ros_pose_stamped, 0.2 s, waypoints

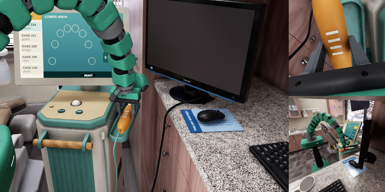R 472 416 832, 6 13 -99, -93 37 0, 43. Camera 378 -520 1360, 16 89 -43, 99 -17 1
pose: {position: {x: 0.4723, y: 0.4158, z: 0.8316}, orientation: {x: -0.561, y: 0.824, z: 0.040, w: 0.061}}
gripper: {position: 0.0429}

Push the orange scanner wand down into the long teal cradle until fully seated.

pose: {position: {x: 0.4651, y: 0.4499, z: 0.8223}, orientation: {x: -0.562, y: 0.824, z: 0.041, w: 0.063}}
gripper: {position: 0.0328}
